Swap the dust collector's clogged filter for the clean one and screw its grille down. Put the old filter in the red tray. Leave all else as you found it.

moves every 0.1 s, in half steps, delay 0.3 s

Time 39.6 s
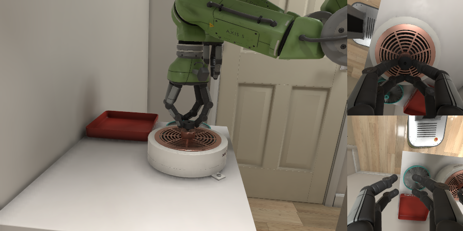C517 R526532467500600500504500400030t518477647i518523647m482523647r482477647e597496451 L507552407500600500408500460024t518520646i518480646m482493641r482506641e573500369

L496498481500384500500
L498498481500384500500
L503500480500384500500
L507500481500384500500
L511498482498384500500
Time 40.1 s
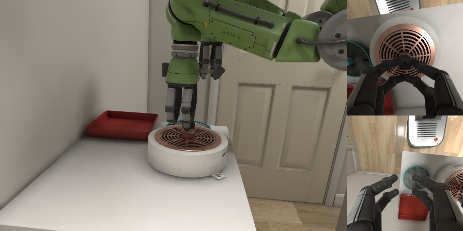C517 R526532467500600500504500400030t518477647i518523647m482523647r482477647e597496451 L504552403500600500486500401024t518520646i518480646m482493641r482506641e571502368

L512498484498384500500
L515498487500384500500
L516496492500384500500
L518494494500384500500
L519490496500392500500
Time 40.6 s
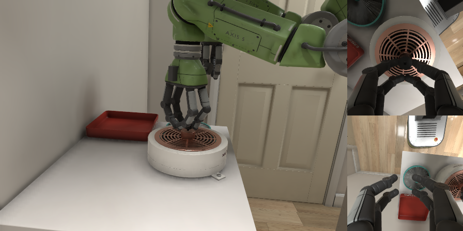C517 R526532467500600500504500400030t518477647i518523647m482523647r482477647e597496451 L506552399500600500578500437024t518520646i518480646m482493641r482506641e573504366

L513484499500430500500
L506478501500472500500
L502484500
L502494499500500500500
hold
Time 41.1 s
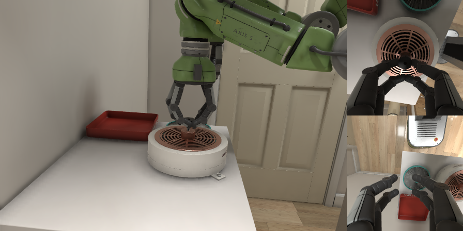C517 R526532467500600500504500400030t518477647i518523647m482523647r482477647e597496451 L509549398500600500599500515023t518520646i518480646m482493641r482506641e576506365

hold
hold
hold
L500500498
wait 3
L496482493500506500500t500489497i499519493m500504499r500496499
L486468482500514500500
L463472458500530500500i499517493m500503499r500497499
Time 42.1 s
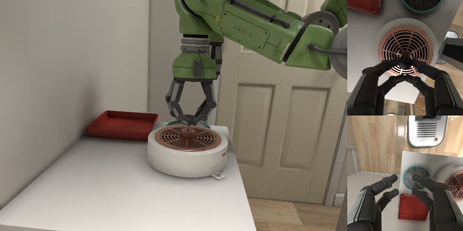C517 R526532467500600500504500400030t518477647i518523647m482523647r482477647e597496451 L509549398500600500599500515023t518520646i518480646m482493641r482506641e576506365

L443488437500548500500i499516494m500502499
L430496423500558500500i499516494r500498499
L426498422500560500500
L426498422500560502500
L428502423500560502500
